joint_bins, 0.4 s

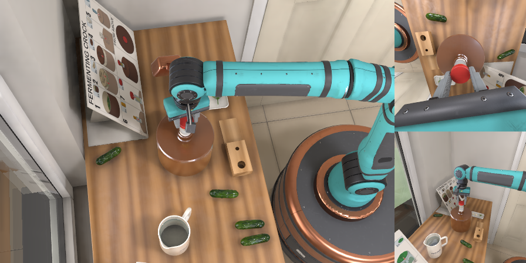R joints 0 4 87 0 89 70, 699 2 1035, 0 0 -100, 94 34 0, 42. Camera 711 583 2224, -3 -42 -91, -100 0 4

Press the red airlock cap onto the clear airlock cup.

129 128 129 129 126 127 143
